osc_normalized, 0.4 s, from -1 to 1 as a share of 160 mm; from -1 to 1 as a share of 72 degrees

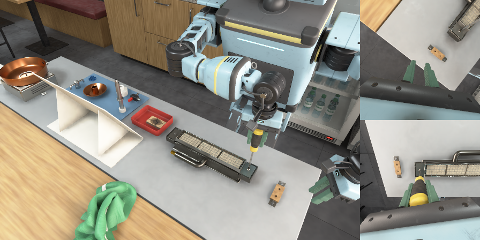R 404 129 196, 0 1 -100, 22 -98 -1, 29. L 459 343 150, 16 -34 -93, -90 -44 1, 24. Base. Camera 1005 264 802, -60 -44 -67, -58 82 -1

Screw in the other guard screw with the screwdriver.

[-0.002, 0.009, -0.001, -0.008, 0.000, -0.690, 0.99, 0.000, 0.000, 0.000, 0.000, 0.000, 0.000, 0.57, 0.000, 0.000, 0.000]
